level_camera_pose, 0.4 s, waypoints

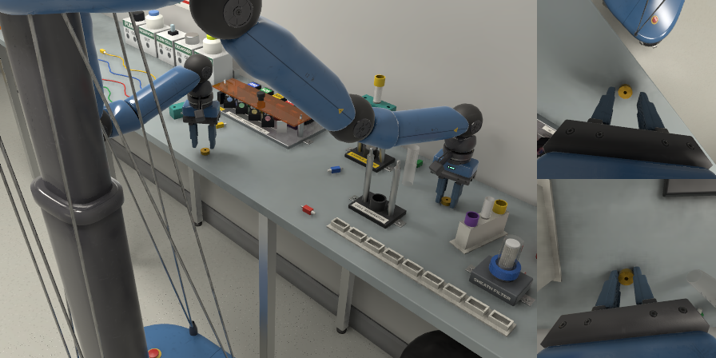R 451 809 1101, 1 100 0, -80 0 60, 26. L -180 786 1337, 0 100 0, -99 0 12, 40. Base. Camera 824, 0 56 83, 100 0 0
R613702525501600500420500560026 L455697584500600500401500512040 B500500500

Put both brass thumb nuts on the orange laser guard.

R613702525501600500420500560000 L455701584
